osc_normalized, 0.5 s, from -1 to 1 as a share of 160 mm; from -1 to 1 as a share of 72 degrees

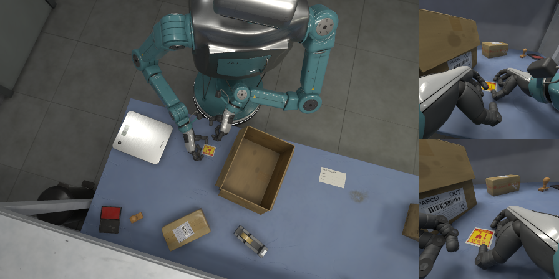R 468 -172 -1, 27 68 -69, 94 -35 2, 31, tips 17 15 108, 16 78 108, 6 43 75. L 389 -143 46, 9 -70 -71, -99 -12 0, 23, tips 16 -21 106, 17 -73 108, 6 -43 74. Camera 665 -159 1128, -21 1 -98, 7 100 -1

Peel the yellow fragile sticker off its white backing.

[0.001, 0.002, 0.019, 0.000, 0.000, 0.000, 0.47, 0.017, 0.031, -0.014, 0.012, -0.035, -0.018, 0.000, 0.000, -0.013, 0.000, 0.000, 0.000, 0.000, 0.000, 0.000, 0.53, 0.000, 0.000, 0.000, 0.000, 0.000, 0.000, 0.000, 0.000, 0.000]
